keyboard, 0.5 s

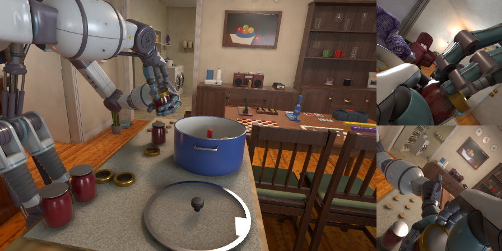R -105 151 872, 20 96 21, 20 -25 95, 63, tips 21 16 153, 34 99 155, 9 99 154. L -114 224 853, -49 28 -83, -85 6 52, 29, tips 21 -28 153, 33 -85 154, 8 -70 153. Base. Camera 442, 1 32 95, 100 -4 0

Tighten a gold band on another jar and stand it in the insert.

R> i6 e29 j6 x15 L> d3 s2 k1 q5 l1 x15
